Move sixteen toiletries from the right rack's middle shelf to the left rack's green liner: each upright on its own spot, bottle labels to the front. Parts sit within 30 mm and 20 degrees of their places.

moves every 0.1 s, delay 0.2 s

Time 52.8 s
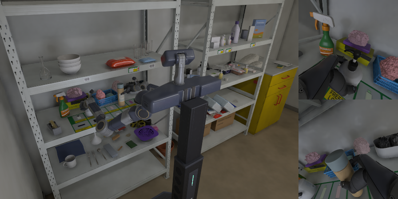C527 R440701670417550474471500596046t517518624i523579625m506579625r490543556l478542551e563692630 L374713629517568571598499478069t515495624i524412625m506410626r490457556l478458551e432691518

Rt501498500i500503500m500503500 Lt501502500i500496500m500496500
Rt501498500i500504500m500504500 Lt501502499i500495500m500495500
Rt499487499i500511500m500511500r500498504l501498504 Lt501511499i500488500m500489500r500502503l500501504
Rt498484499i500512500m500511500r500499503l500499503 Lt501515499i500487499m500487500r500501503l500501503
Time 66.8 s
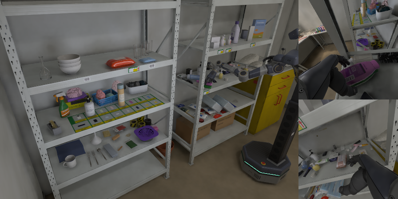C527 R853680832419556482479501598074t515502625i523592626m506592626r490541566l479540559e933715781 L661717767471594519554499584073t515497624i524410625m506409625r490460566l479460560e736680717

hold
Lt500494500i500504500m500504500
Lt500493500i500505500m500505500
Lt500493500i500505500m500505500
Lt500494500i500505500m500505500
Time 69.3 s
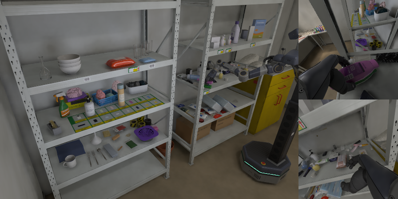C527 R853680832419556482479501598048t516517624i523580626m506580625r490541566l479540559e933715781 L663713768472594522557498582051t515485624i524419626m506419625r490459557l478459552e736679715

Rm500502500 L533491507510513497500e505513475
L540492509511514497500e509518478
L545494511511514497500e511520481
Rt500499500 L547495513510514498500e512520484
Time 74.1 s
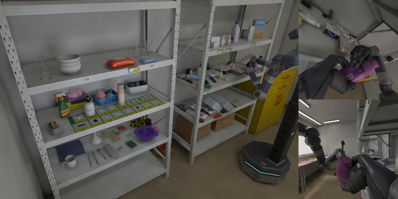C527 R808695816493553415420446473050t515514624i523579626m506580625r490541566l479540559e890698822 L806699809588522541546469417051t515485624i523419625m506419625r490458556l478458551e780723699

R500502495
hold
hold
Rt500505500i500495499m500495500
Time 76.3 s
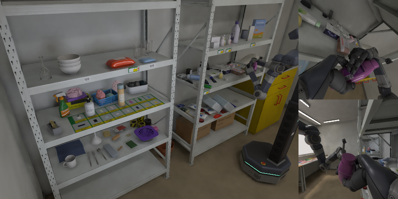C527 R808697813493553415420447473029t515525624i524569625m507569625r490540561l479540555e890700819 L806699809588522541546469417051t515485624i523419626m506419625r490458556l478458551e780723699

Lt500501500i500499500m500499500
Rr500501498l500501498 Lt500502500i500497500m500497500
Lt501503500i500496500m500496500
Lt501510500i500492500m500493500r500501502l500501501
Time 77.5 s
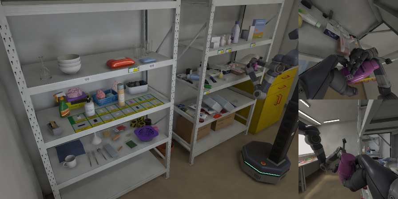C527 R808697813493553415420447473029t515525624i524569625m506569625r490543556l478542551e890701819 L805699809588522541546469417078t514500625i523407626m506407626r490460563l479461559e779723699

L478494486499501502500r500500502
L477493483498501506500
R506498499500501500500e506499501 L475492477497501510500e476486489
R515497499501503498500t504525492 L474492470495502513500
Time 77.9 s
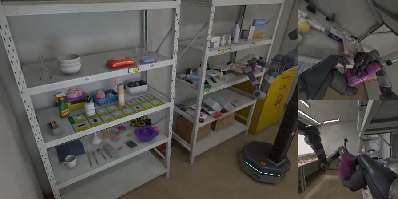C527 R808697813493553415420447473029t515525624i524569625m506569625r490543556l478542551e891701820 L796697804588524541547469417077t515499625i523407626m506407626r490460566l478461559e776721697

R522496499502505496500 L473493466494503515500
R526495499504508494500 L472493465495503515500
R528495499505510493500 L471494466494503515500
R530495499506511492500 L471495467493503515500e478476482
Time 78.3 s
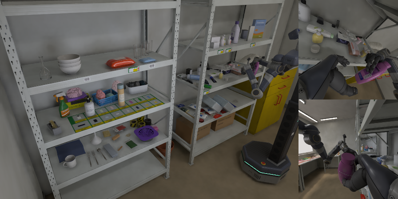C527 R815696813490555417416451477029t515525624i524569625m506569625r490543556l478542551e897702818 L784695791582545536550473418077t515499625i523407626m506407626r490460566l478461559e766715690

R534494499504512493500 L474494470493503514500e479475483
R541493499501512495500 L478494474493503513500e482477486
R543494499499512496500 L483495477494503511500
R539495498497512498500e525512473 L487496480496502508500
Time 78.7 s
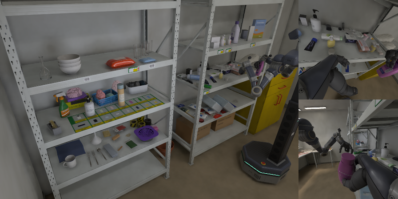C527 R828694813482562424408462490029t515525624i524569625m506569625r490543556l478542551e911706812 L770693777571565527553477418077t515499625i523407626m506407626r490460566l478461559e758706682

R532496497497509499500e519509477 L491497486498501505500
R526497498499505498500
R517498499500503498500 L499499498
R507499499 L500500500
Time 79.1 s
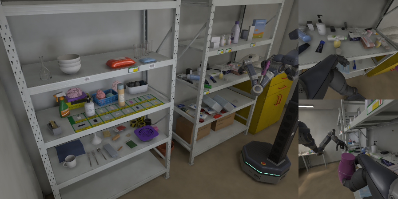C527 R844692812472561426407465507029t515525624i524569625m506569625r490543556l478542551e922712800 L765692770564574522553478418077t515499625i523407626m506407626r490460566l478461559e755700677

R502499499
hold
hold
B504500501
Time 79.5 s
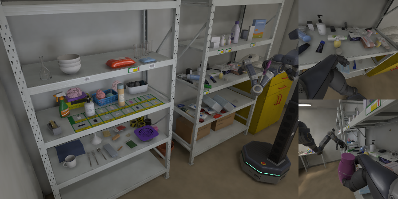C527 R847692812471561426406466508029t515525624i524569625m506569625r490543556l478542551e924712797 L765692770564574522553478418077t515499625i523407626m506407626r490460566l478461559e754700677

B514501502
B527502504
B535502505
B535502505
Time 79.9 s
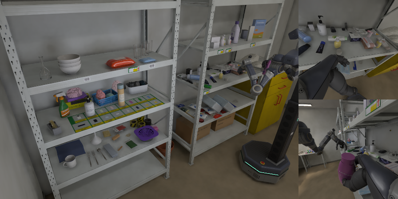C527 R846692813471561426406466508029t515525624i524569625m506569625r490543556l478542551e922712800 L764691770564574522553478418077t515499625i523407626m506407626r490460566l478461559e753700679

B527501504
R502498497 B514500502
hold
hold
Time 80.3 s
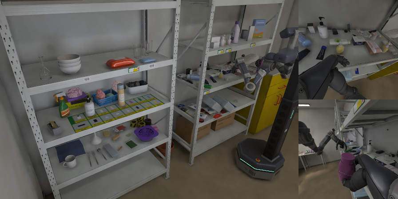C527 R833693829473561425406467507029t515525624i524569625m506569625r490543556l478542551e913712813 L752693785564573522554477419077t515499625i523407626m506407626r490460566l478460559e745700689

R504497495500500501500t502524492
hold
R496502506
hold
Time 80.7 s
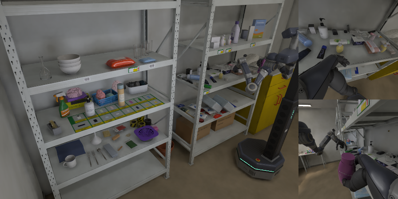C527 R837691824472561426406465506029t515525624i524569625m506569625r490543556l478542551e913712813 L755691781563574523555479419077t515499625i523407626m506407626r490460566l478460559e746700689

hold
hold
L503498495
L501499499t500504500i500496500m500497500
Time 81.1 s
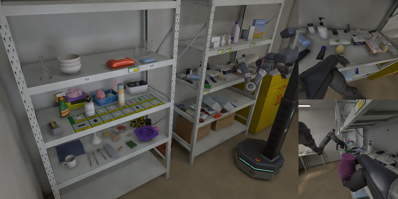C527 R835692827473561425406466507029t515525624i524569625m506569625r490543556l478542551e913712813 L753692783564573523554478419077t515499625i523407626m506407626r490460566l478460559e745700690

L500504508499501503500t500507500i500494500m500494500
L499510518497501506500
L499513524497502510500
L501514526497503514500
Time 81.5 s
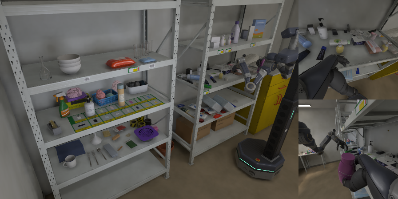C527 R835692826473561425406466506029t515525624i524569625m506569625r490543556l478542551e913712813 L754693785562576522555479419087t514504625i524402626m506403626r490460566l478460559e744699691

L502512524498503516500
L502510521499503517500
L501509518499503518500
L501509518500503518500e488489517
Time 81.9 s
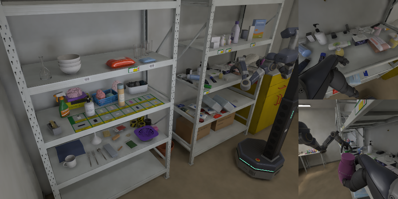C527 R835692826473561425406466506029t515525624i524569625m506569625r490543556l478542551e913712813 L753699795548586516555485418090t515506625i524401626m506401626r490460566l478460559e737696699

L500508521500502517500e487487520
L498507523499502517500
L496507527497501517500
L494506532495500517500
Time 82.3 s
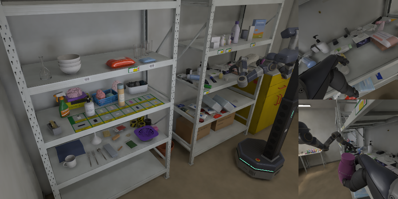C527 R835692826473561425406466506029t515525624i524569625m506569625r490543556l478542551e913712813 L752704805521597513553500415090t515506625i524401626m506401626r490460566l478460559e732691708

L492505536494500516500
L490504538492499516500e495477552
L487504539491499515500e499473552
L485503539490499514500e504475550
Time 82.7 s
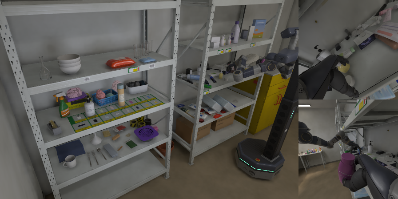C527 R835692826473561425406466506029t515525624i524569625m506569625r490543556l478542551e913712813 L747707820496600505551506414090t515506625i524401626m506401626r490460566l478460559e727683726

L483503537490499514500e510479548
L482502536489499514500e514479546
L480502534489499514500e517481542
L478503533489500513500e521485540
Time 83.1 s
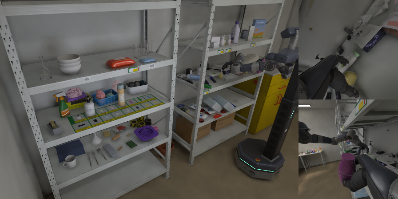C527 R835692826473561425406466506029t515525624i524569625m506569625r490543556l478542551e913712813 L739709838474596488552504414090t515506625i524401626m506401626r490460566l478460559e729672749

L477503530490501513500e522488535
L477503526491501514500e523490531
L481504519493501513500
L484504512495502510500
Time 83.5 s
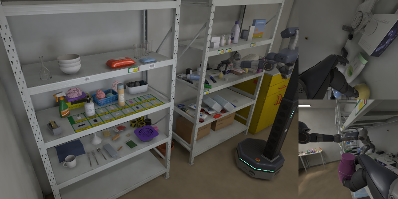C527 R835692826473561425406466506029t515525624i524569625m506569625r490543556l478542551e913712813 L729709852455585473551500414090t515506625i524401626m506401626r490460566l478460559e738664767

L484508507497502506500
Rt504524493i499487496 L483512504
L487509501500500500500
hold
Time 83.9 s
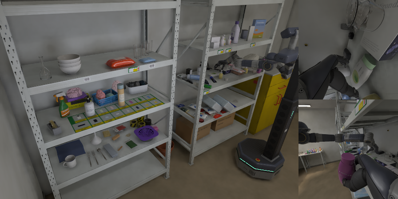C527 R836692826473561425406466506029t515525624i524569625m506569625r490543556l478542551e913713813 L722712858444576468550500413090t515506625i524401626m506401626r490460566l478460559e745663775

hold
L501500498
hold
L496506496
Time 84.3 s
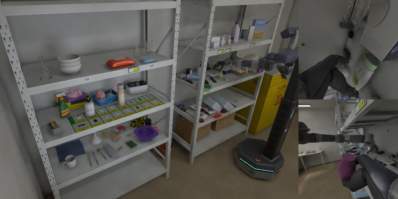C527 R835692826473561425406466506029t515525624i524568625m506568625r490543556l478542551e913713813 L719713859444576468550500413090t515506625i524401626m506401626r490460566l478460559e745664775

L490514493
L486519491501501500500
L485519490
L487518491
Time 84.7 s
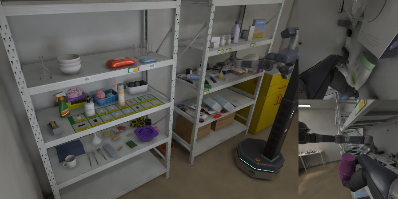C527 R836692826473561425406466506029t515525624i524568625m506568625r490543556l478542551e913713813 L717717858444576468550500413090t515506625i524401626m506401626r490460566l478460559e745666774

L489514492500500500500
L492510494
L494507495
R500499499 L497504496
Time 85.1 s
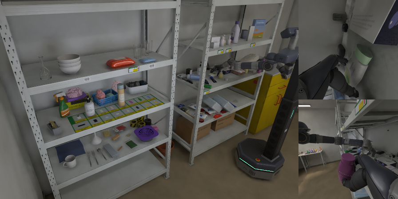C527 R835692826473561425406466506029t515525624i524568625m506568625r490543556l478542551e913713813 L711725854444577469549500413090t515506625i524401626m506401626r490460566l478460559e742671770

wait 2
Lt500498500i500501500m500502500
L501499499t500496500i500504500m500504500
Lm500504500
Lt500496500i500503500m500504500
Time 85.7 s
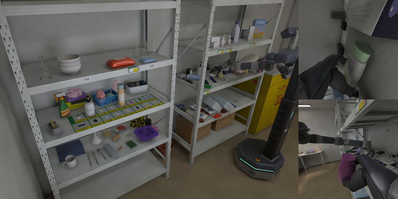C527 R835692826473561425406466506029t515525624i524568625m506568625r490543556l478542551e913712813 L710727854444577469549500413089t515506625i524402626m506402626r490460566l478460559e742672769

Lt500496500i500503500m500505500
Li500503500
Lt500497500i500503500m500505500
Lt500497500i500503500m500505500
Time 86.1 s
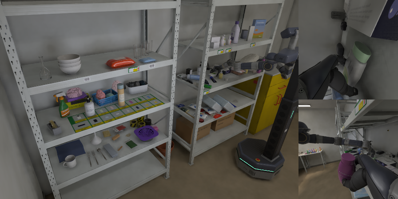C527 R835692826473561425406466506029t515525624i524568625m506568625r490543556l478542551e913712813 L710727854444577469549500413078t515500625i523406626m506407626r490460566l478460559e742672769

Lt500497500i500503500m500505500
Lt500497500i500503500m500499500
Lt500497500i500503500
Lt500502500i500503500
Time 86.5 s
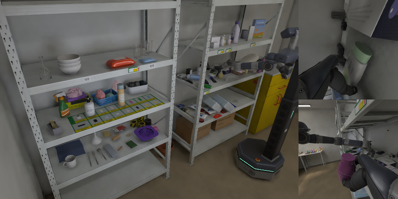C527 R835692826473561425406466506029t515525624i524568625m506568625r490543556l478542551e913712813 L710727854444577469549500413070t515496625i523410626m506412626r490460566l478460559e742672769

Li500503500
Lt501489500i500504500m500506499r500500499l501500500
Lt502472498i499511500m500514498r500500497l501500498
Lt503458492i499518498m500520496
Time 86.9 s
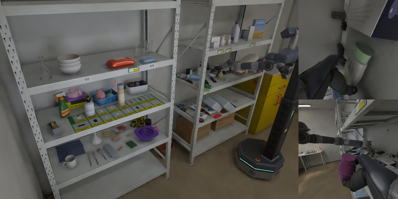C527 R835692826473561425406466506029t515525624i524568625m506568625r490543556l478542551e913712813 L710727854444577469549500413070t515497625i523413626m506410626r490460566l478460559e742672769

Li499520498r500500497l501500497
Lt502460491i499523497m500521496r500500497
Li498523497l500500498
Lr500500497l500500498
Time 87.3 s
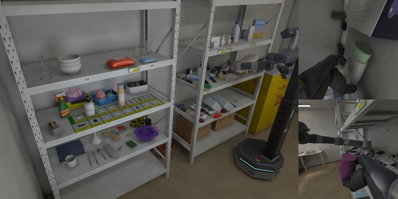C527 R835692826473561425406466506029t515525624i524568625m506568625r490543556l478542551e913712813 L710727854444577469549500413063t515492625i524413626m506413625r490460563l479460557e742672769

Lt503460491l500500498
Lr500499497l500499498
hold
Lr500499498l500499498
L499498498
hold
Lr500499499l500499499
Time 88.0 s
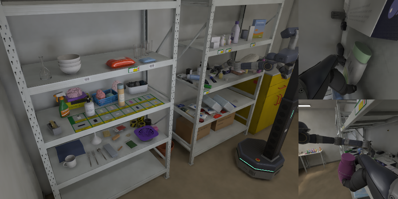C527 R835692826473561425406466506029t515525624i524568625m506568625r490543556l478542551e913712813 L710727854444577469549500413063t515492625i524414625m506413625r490459558l478459552e742672769

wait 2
L501492498r499499499e500494503
L500484498e498490501
L499477497501499499500e496489499
L497473495502499499500e493489495
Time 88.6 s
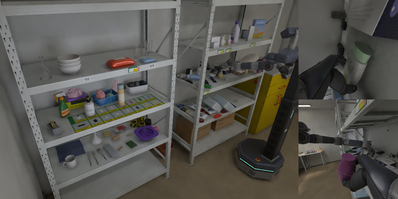C527 R835692826473561425406466506029t515525624i524568625m506568625r490543556l478542551e913712813 L709726854444577469549500413063t516492625i524414625m506414625r490458556l478458551e741671769

L493473489506497497500e487490486
L487473484510495495500
L480474475514494495500
L478474467516494495500
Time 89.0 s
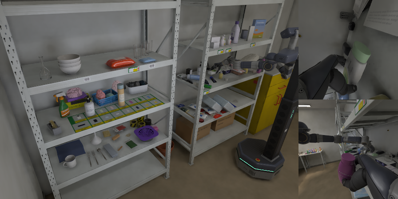C527 R835692826473561425406466507029t515525624i524568625m506568625r490543556l478542551e913712813 L708716852446579471551503414063t516492625i524414625m506414625r490458556l478458551e737666765

L480476460517494495500
L486479457517495496500e481504445
L496481453516495496500
L506483450516495495500
